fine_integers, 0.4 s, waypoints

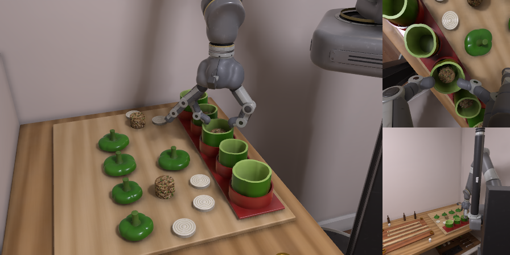R 349 224 93, -3 8 -100, 100 9 -2, 45, tips 0 -36 158, 30 123 158, 0 33 161, -30 123 158. Base. Camera 62 1021 569, 36 -79 -50, -91 -41 -1
34868,22391,9276,-20677,-22582,-619,4547,0,-3566,15769,3034,12299,15831,0,3310,16053,-3034,12327,15812,0,0,0

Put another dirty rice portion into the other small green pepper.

36818,22128,10115,-20780,-22492,-616,4554,0,-3554,15781,3034,12381,15755,0,3323,16043,-3034,12379,15765,30,0,3
